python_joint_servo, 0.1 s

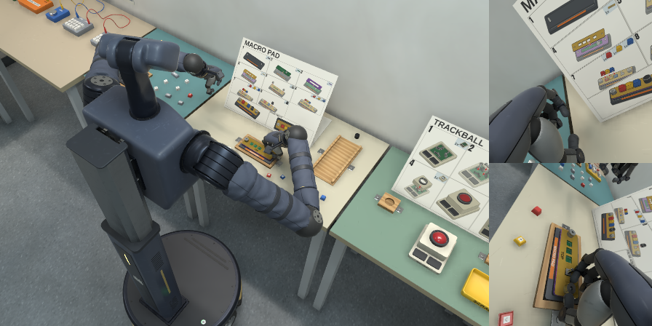R joints 24 44 -38 109 68 -66 -31, 451 -152 20, 0 0 -100, 35 94 0, 8, tips 17 30 106, 18 63 108, 7 43 68, -10 40 61, -21 40 55. L joints 71 50 -84 116 39 -79 79, 537 189 112, 0 0 -100, -99 -15 0, 17, tips 17 -24 106, 17 -70 108, 6 -43 74, -10 -40 66, -21 -39 59. Torso joints 697. Base. Camera -413 -671 1236, 50 37 -78, 59 -80 -1
right.servo_j([0.427, 0.774, -0.667, 1.908, 1.192, -1.156, -0.545])
right.gripper.move(0.008)
right.move_thumb(0.017, 0.030, 0.106)
right.move_index(0.018, 0.063, 0.108)
right.move_middle(0.007, 0.043, 0.068)
right.move_ring(-0.010, 0.040, 0.061)
right.move_little(-0.021, 0.040, 0.055)
left.servo_j([1.242, 0.868, -1.471, 2.026, 0.676, -1.373, 1.381])
left.gripper.move(0.017)
left.move_thumb(0.017, -0.024, 0.106)
left.move_index(0.017, -0.070, 0.108)
left.move_middle(0.006, -0.043, 0.074)
left.move_ring(-0.010, -0.040, 0.066)
left.move_little(-0.021, -0.039, 0.059)
torso.move(0.697)
base.move(0.000, 0.000, 0.000)

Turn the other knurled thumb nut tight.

right.servo_j([0.428, 0.771, -0.669, 1.905, 1.191, -1.157, -0.545])
right.gripper.move(0.007)
right.move_thumb(0.017, 0.032, 0.106)
right.move_middle(0.006, 0.043, 0.071)
right.move_ring(-0.010, 0.040, 0.064)
right.move_little(-0.021, 0.039, 0.057)
left.servo_j([1.242, 0.867, -1.471, 2.024, 0.677, -1.372, 1.380])
left.move_thumb(0.018, -0.024, 0.106)
